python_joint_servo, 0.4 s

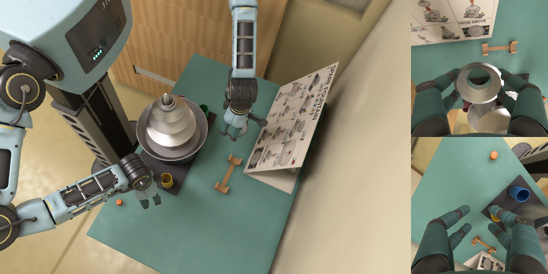R joints 34 68 -73 126 52 -72 -73, 322 -240 167, 3 2 -100, -68 73 0, 31, tips 19 -24 131, 19 24 131, -19 23 131, -19 -23 131. L joints 89 18 -115 84 -88 64 -30, 481 55 220, 0 0 -100, -11 -99 0, 58, tips 19 36 130, 19 -38 131, -19 -37 131, -19 34 131. Torso joints 860. Base. Camera 570 -400 1143, -16 38 -91, 91 42 1
right.servo_j([0.601, 1.195, -1.270, 2.200, 0.907, -1.251, -1.268])
right.gripper.move(0.031)
right.move_thumb(0.019, -0.024, 0.131)
right.move_index(0.019, 0.024, 0.131)
right.move_middle(-0.019, 0.023, 0.131)
right.move_ring(-0.019, -0.023, 0.131)
left.servo_j([1.555, 0.308, -2.012, 1.460, -1.542, 1.125, -0.531])
left.gripper.move(0.058)
left.move_thumb(0.019, 0.036, 0.130)
left.move_index(0.019, -0.038, 0.131)
left.move_middle(-0.019, -0.037, 0.131)
left.move_ring(-0.019, 0.034, 0.131)
torso.move(0.860)
base.move(0.000, 0.000, 0.000)

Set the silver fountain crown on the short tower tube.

right.servo_j([0.469, 1.279, -1.329, 2.228, 0.749, -1.095, -1.128])
right.gripper.move(0.032)
right.move_thumb(0.019, -0.024, 0.132)
right.move_index(0.019, 0.024, 0.132)
right.move_middle(-0.019, 0.024, 0.132)
right.move_ring(-0.019, -0.024, 0.131)
left.servo_j([1.733, 0.274, -1.921, 1.704, -1.459, 1.252, -0.354])
left.gripper.move(0.043)
left.move_thumb(0.019, 0.020, 0.128)
left.move_index(0.019, -0.013, 0.126)
left.move_middle(-0.019, -0.011, 0.125)
left.move_ring(-0.019, 0.011, 0.125)
torso.move(0.859)
